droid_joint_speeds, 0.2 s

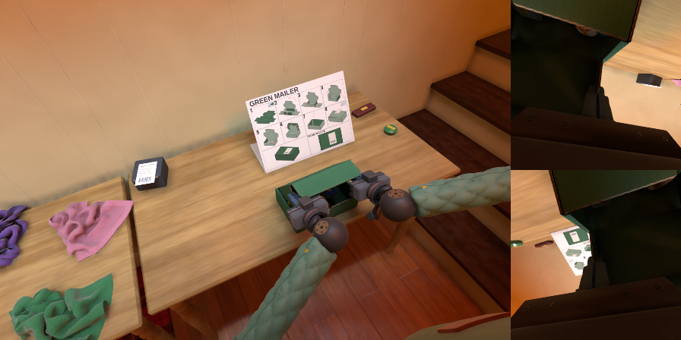R joints 33 65 -76 131 -26 -68 98, 625 -290 926, 94 -4 -35, 5 100 3, 2. L joints 16 15 -59 119 -39 -79 62, 628 -75 927, 93 1 -36, -2 100 -3, 2. Torso joints 800. Base. Camera 165 170 1659, 64 -19 -75, -40 -91 -11

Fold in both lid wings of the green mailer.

[-0.36, -0.09, -0.07, -0.27, -1.33, -0.02, 0.58, 1.00, -0.12, 0.18, -0.26, -0.22, -1.00, 0.47, 0.69, 1.00, -0.008, 0.000, 0.000, 0.00]
